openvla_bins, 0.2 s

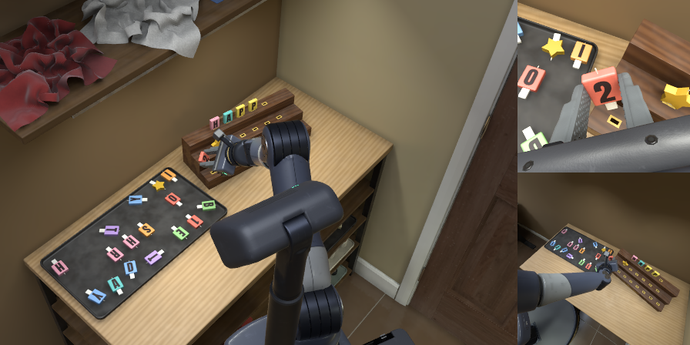R -157 -42 1817, -69 7 72, 23 -92 31, 31. Base. Camera 1461, 4 -67 -74

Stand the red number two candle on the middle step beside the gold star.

155 101 149 116 132 183 64 128 128 128
